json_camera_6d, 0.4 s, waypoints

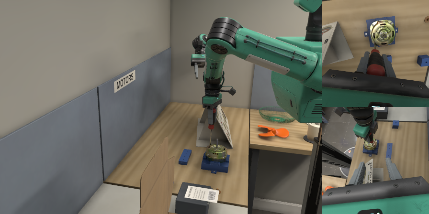R 213 -156 1536, 0 92 -40, -100 -1 -1, 50. L 239 63 1408, 4 96 27, -54 25 -80, 29. Base. Camera 1563, 0 -95 -32
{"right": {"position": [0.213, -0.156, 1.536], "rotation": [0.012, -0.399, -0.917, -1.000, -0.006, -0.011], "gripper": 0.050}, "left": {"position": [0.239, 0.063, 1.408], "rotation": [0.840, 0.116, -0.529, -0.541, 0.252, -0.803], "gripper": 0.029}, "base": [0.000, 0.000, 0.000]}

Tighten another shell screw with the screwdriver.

{"right": {"position": [0.214, -0.155, 1.538], "rotation": [0.010, -0.401, -0.916, -1.000, -0.001, -0.011], "gripper": 0.050}, "left": {"position": [0.239, 0.067, 1.408], "rotation": [0.285, 0.241, -0.928, -0.958, 0.081, -0.274], "gripper": 0.000}, "base": [0.000, 0.000, 0.000]}
